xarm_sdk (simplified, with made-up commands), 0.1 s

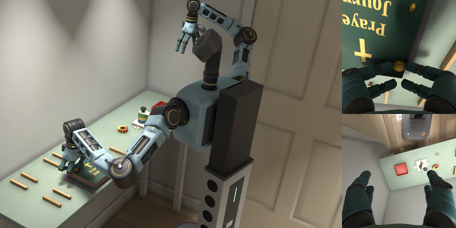R 406 -269 415, 0 0 -100, 0 100 0, 112, tips 19 -66 131, 19 66 131, -19 66 131, -19 -66 131. L 352 484 30, 8 4 -100, -41 91 0, 16, tips 19 16 108, 19 -16 108, -19 -11 105, -19 12 105. Base. Camera -855 1266 1104, 58 -66 -48, -72 -69 8
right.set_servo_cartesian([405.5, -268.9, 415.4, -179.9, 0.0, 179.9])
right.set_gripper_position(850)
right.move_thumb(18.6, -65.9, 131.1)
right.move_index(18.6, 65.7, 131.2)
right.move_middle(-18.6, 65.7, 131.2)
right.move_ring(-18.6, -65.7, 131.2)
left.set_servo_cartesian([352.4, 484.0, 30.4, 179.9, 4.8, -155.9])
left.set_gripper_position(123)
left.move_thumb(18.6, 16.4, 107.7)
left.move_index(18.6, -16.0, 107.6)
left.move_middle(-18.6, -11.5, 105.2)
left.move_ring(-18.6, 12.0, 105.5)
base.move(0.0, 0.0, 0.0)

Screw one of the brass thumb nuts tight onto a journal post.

right.set_servo_cartesian([405.8, -268.8, 415.4, -179.9, -0.1, 179.9])
right.move_thumb(18.6, -65.8, 131.2)
left.set_servo_cartesian([353.9, 470.8, 30.6, 180.1, 5.3, -192.8])
left.set_gripper_position(13)
left.move_thumb(18.6, 13.5, 106.2)
left.move_index(18.6, -11.8, 105.0)
left.move_middle(-18.6, -10.3, 105.1)
left.move_ring(-18.6, 10.8, 104.9)
base.move(0.1, 0.0, 0.0)
